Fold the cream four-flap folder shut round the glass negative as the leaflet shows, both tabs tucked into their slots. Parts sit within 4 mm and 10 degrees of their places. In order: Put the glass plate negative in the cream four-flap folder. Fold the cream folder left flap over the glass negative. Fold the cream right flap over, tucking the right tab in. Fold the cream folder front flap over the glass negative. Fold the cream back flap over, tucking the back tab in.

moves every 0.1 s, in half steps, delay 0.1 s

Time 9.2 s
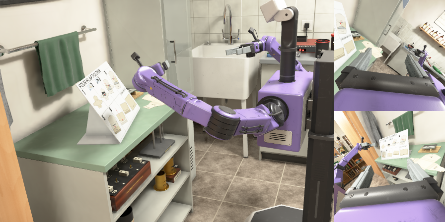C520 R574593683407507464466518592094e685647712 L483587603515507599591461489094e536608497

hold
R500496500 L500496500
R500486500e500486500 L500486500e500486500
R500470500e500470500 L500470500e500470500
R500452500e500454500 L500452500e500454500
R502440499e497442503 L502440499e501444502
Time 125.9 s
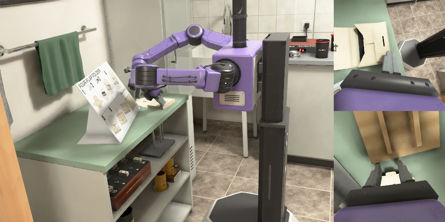C520 R442655710476596514551500586046e532574721 L484651672545578542568501426000e475586570

hold
R498502501500500500496
hold
R498502501500500500496
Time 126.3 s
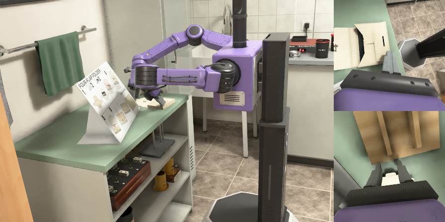C520 R442655711476596514551500586042e532574721 L484651672545578542568501426000e475586570

hold
R498502501500500500496
hold
R496502501500500500496
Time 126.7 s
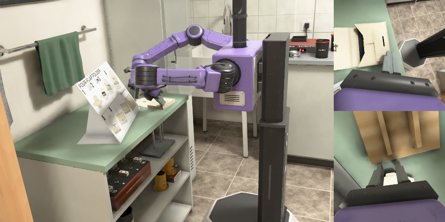C520 R442655711476596514551500586035e532574721 L484651672545578542568501426000e475586570

hold
R498502501500500500496
hold
R498502501500500500496
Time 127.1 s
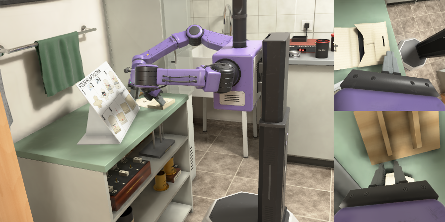C520 R442655711476596514551500586027e532574721 L484651672545578542568501426000e475586570

hold
R498502501500500500496
R498502501
R498502501500500500496
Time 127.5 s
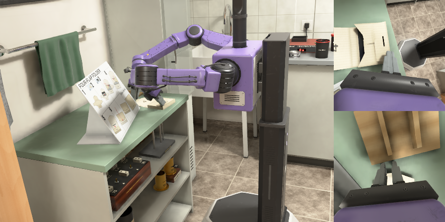C520 R442655711476596514551500586019e532574721 L484651672545578542568501426000e475586570

hold
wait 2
R498500501501500502500
R501500502503500503500
R503500501503500503497
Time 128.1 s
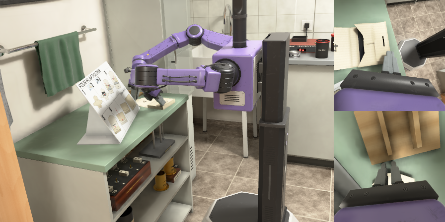C520 R442655711475596515551500586015e532573721 L484651672545578542568501426000e475586570

R504502499
R504502499
R504502499
hold
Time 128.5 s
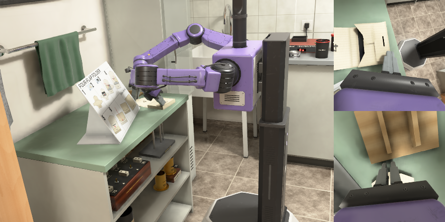C520 R443655710474595516551500586012e532572722 L484651672545578542568501426000e475586570

R503502497
hold
R505504496497500497500
R505504496496500495500
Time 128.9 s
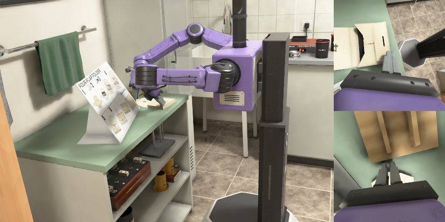C520 R443655710474595516551500586012e533572722 L484651672545578542568500426000e475586570

R505504496
R503504497
R505506496
R505504496499500498500
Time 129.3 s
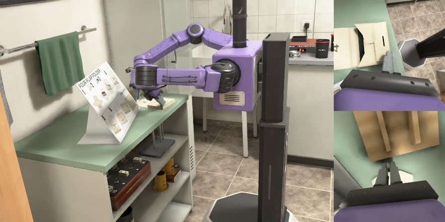C520 R444655709476596514551500586011e533572722 L484651672545578542568501426000e475586570

R505502496
R507502495
R507502495
R507504495
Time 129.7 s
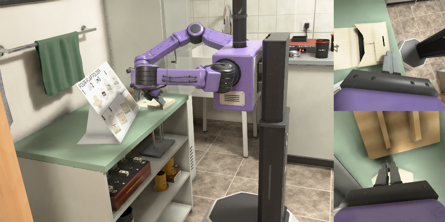C520 R446655709476596514551500586012e533571722 L484651672545578542568501426000e475586570

R506506498
R504510499
R502512499
hold
